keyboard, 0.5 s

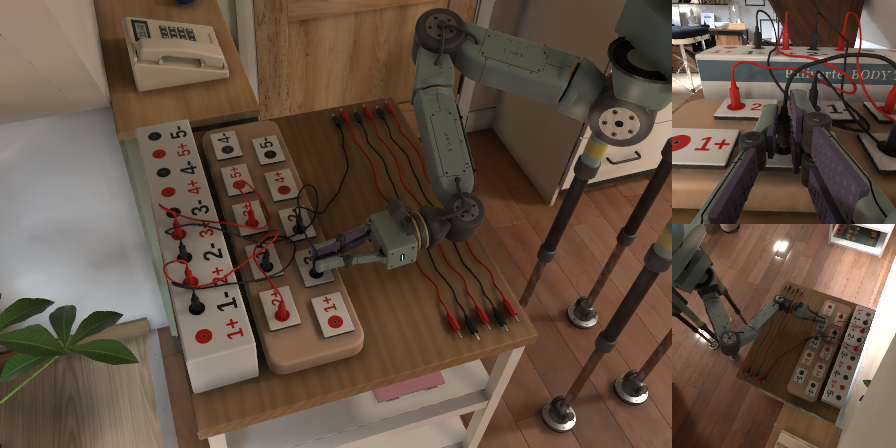R 12 846 673, -94 8 -33, -33 -2 94, 10. Base. Camera 920, 3 75 66, 100 -4 0

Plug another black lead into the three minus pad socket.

> a1 f11 l1 x10
